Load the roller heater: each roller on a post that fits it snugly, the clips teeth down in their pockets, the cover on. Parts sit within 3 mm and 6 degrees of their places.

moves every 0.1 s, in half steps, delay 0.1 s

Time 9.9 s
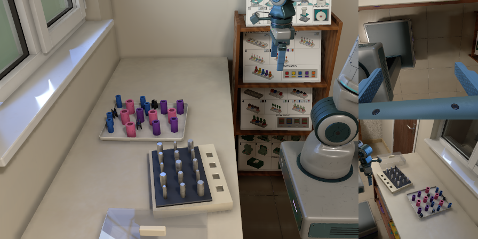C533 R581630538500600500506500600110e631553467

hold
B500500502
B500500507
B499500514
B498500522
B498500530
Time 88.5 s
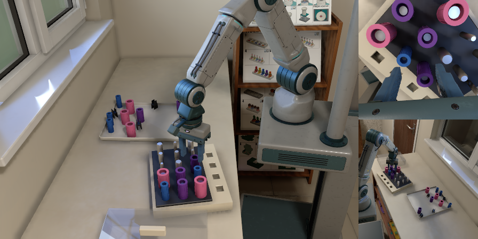C533 R500680480500600500416500555053e555564517

R433504587500520500500
R431506586500520500500
R432506588500522500500
R433504587500522500500
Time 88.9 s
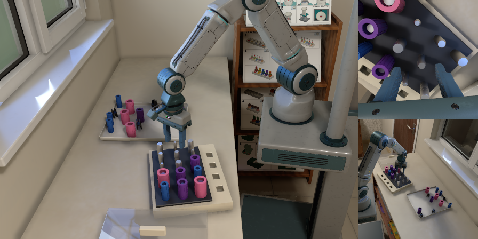C533 R486681498500600500425500567053e548567524

R433504587500522500500
R432506588500522500500
R433506587500522500500
R433506585501522502500
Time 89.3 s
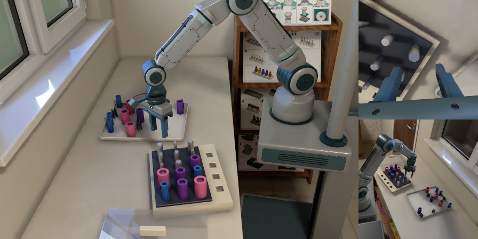C533 R472682517500600500437500578053e540572530

R433504587501522502500
R433506587500522500500
R433506587500522500500
R433508585501520502500
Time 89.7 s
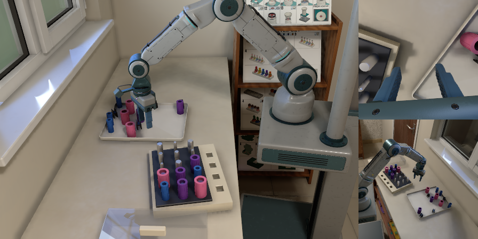C533 R460682533500600500449500586053e534577535

R433514585501520502500
R441526578500518500500
R455546558500514500500
R472548535500508500500
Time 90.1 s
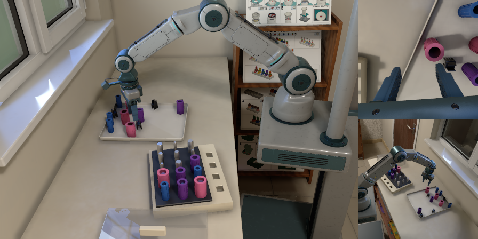C533 R445687552500600500463500593053e522591544

R488530515
hold
R500498500501500502500
hold
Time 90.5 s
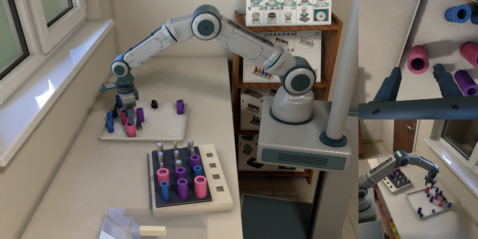C533 R443692555500600500465500594053e520594545

R500508500
R499530498e490514491
R497550499
R497552499
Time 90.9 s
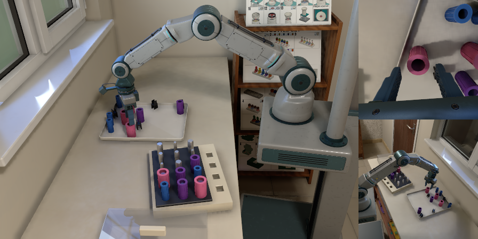C533 R443696555500600500465500594053e518596544

R501538502
R502518499
hold
hold
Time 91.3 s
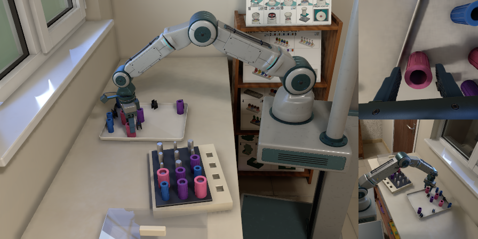C533 R442703555500600500465500594053e517599544

hold
hold
R501500502
R501500504
hold
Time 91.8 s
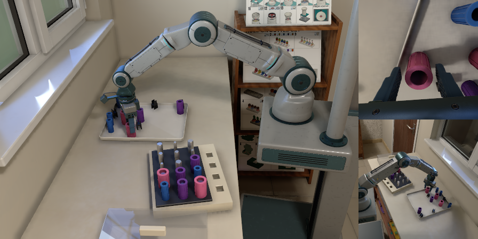C533 R442703555500600500465500594053e517599544

R501498502
hold
hold
R500500500500500500480
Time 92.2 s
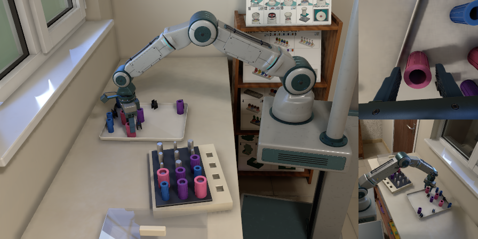C533 R443703556500600500465500594053e517599545

hold
hold
hold
R500498500
R500470500500500500493
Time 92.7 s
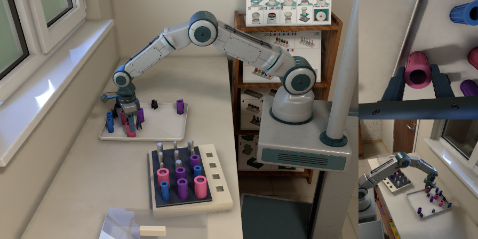C533 R443703556500600500465500594037e517599544

R500432500
R503402497500496500504
R506392492500490500500
R518400472500486500500
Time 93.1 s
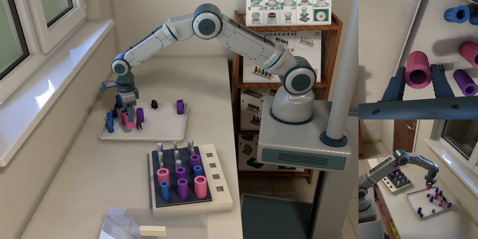C533 R443685555500600500462500593037e523590544

R534414452500482500500
R549438429500480500500
R559462415500480500500
R563484410499480498500
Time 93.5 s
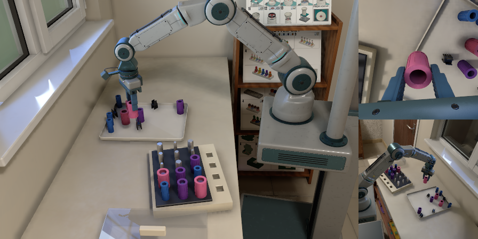C533 R450672544499600500452499587037e530580541

R565496407499480498500
R565500407500480500500
R565500407500480500500
R565500407500478500500
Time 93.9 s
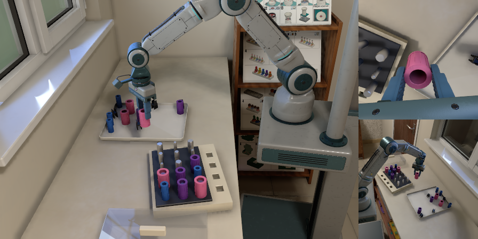C533 R465671522499600500438499578037e542570532

R565500407499478498500
R565500407499480498500
R565500407500480500500
R565502409500480500500
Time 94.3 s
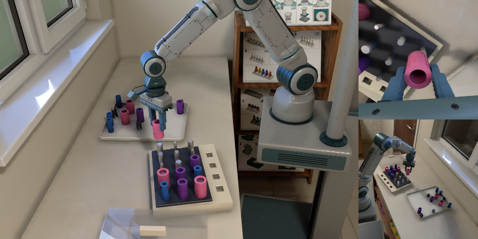C533 R477671504500600500428500569037e548566527

R565504409500482500500
R557516420500484500500
R544526433500486500500
R526522461499490498500
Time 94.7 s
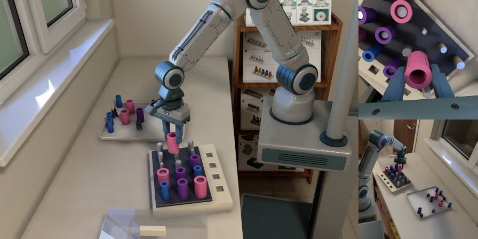C533 R490674485499600500419499558037e553565520

R512510485
R502502499
hold
hold
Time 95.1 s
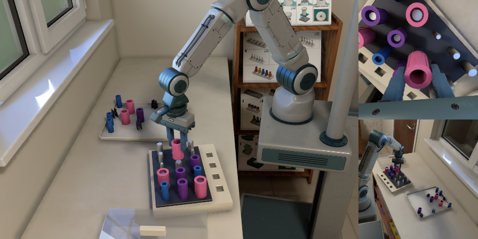C533 R492676483500600500418500557037e553565519

R501512502
R501528502
R501540502
R500542500
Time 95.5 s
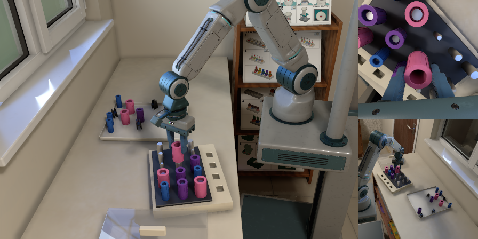C533 R492680483500600500418500557037e551566518

R500550500
R498560501e477524478
R501552502e480522480
R501534502e487514488
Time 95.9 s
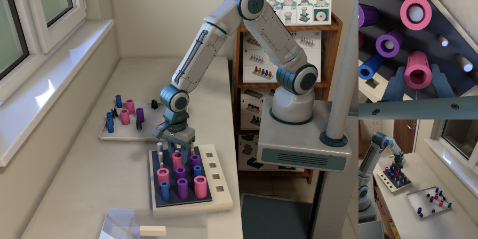C533 R492692483500600500418500557037e546571514

R501514502e492508496
Re497504499
R498502501
hold
R500500500
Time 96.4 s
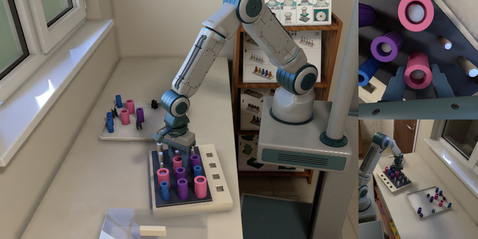C533 R492693483500600500418500557037e545572514

hold
hold
hold
R500500500500500500513
hold
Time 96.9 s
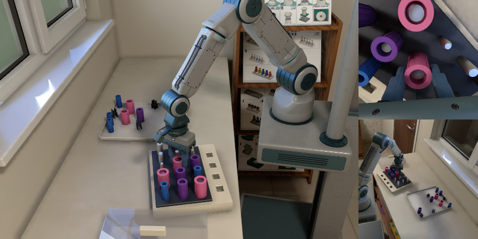C533 R492693483500600500418500557045e545572514

hold
hold
hold
R499478503
R498444505
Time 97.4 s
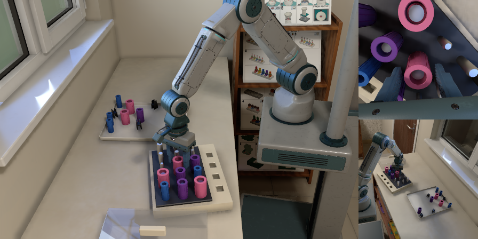C533 R492692483500600500418500557050e546571514

R488428526500502500500
R475440560500506500500
R463466587500508500500
R458486598500510500500
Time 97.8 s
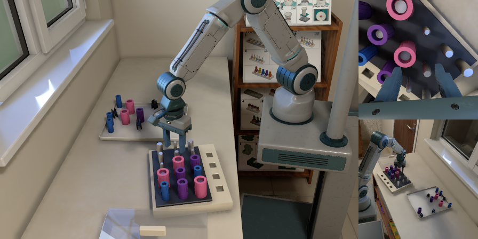C533 R487680494499600500420500560050e550566522

R457498600500510500500
R456504603500510500500
R456504603500510500500
R456506603500510500500
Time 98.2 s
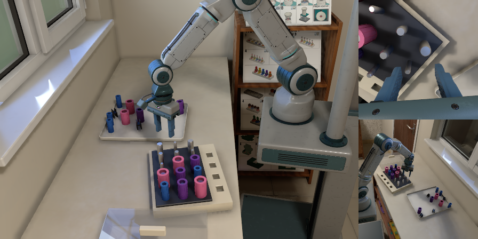C533 R479680513500600500424500565050e547567528

R456506603500510500500
R456504603500512500500
R456504603500512500500
R455504601501510502500
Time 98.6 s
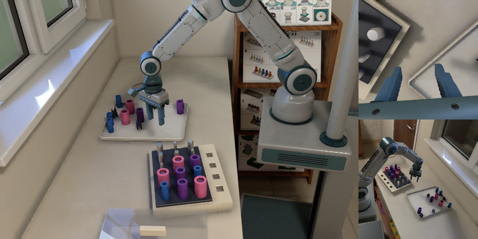C533 R469681537500600500430500571050e540571539

R458506602501510502500
R458504602502512499500
R456504603502512499500
R456506603500510500500
